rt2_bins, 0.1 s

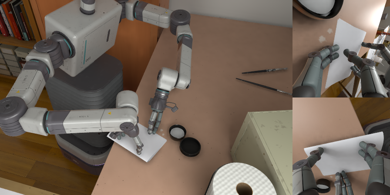R 554 -322 852, 0 1 -100, -97 24 0, 90, tips 0 -54 146, 12 53 147, -12 53 147. L 591 -213 844, 10 -67 -73, 11 -73 68, 10, tips 0 14 146, 12 -13 147, -12 -13 147. Camera 919 -801 1728, -36 60 -71, 85 53 1

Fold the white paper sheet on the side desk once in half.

0 128 128 124 128 128 128 73 128 128 128 128 128 128 128 128 128 128 128 128 128 128 128 224 128 128 128 128 128 128 128 128 128
